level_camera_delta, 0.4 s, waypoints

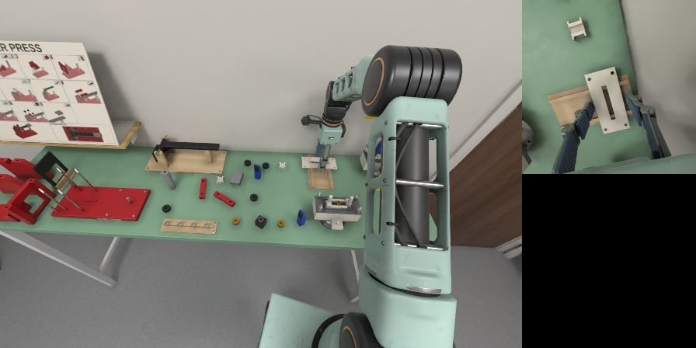R 226 624 587, 0 100 0, 6 0 100, 68. Base. Camera 653, 0 77 64, 100 0 0

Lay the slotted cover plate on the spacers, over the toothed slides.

R500501500499500500479 B501500500
